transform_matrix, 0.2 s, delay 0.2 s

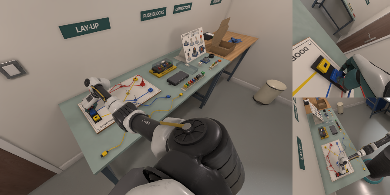R 635 -233 51, 29 -2 -96, 19 98 3, 4, tips 13 36 123, 15 63 125, 7 46 63, -11 43 56, -22 42 51. Base. Head -52 45. Camera 38 -65 680, 43 -55 -71, -79 -62 0
matrix: -0.938 0.190 0.289 0.635 0.191 0.981 -0.025 -0.233 -0.288 0.032 -0.957 0.051; gripper: 0.004; thumb: 0.013 0.036 0.123; index: 0.015 0.063 0.125; middle: 0.007 0.046 0.063; ring: -0.011 0.043 0.056; little: -0.022 0.042 0.051
base: 0.000 0.000 0.000
head: -0.908 0.793

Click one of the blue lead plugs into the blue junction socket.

matrix: -0.942 0.191 0.274 0.634 0.190 0.981 -0.029 -0.234 -0.275 0.024 -0.961 0.038; gripper: 0.000; thumb: 0.019 0.069 0.107; index: 0.022 0.028 0.107; ring: -0.011 0.044 0.056; little: -0.021 0.042 0.052
head: -0.905 0.793
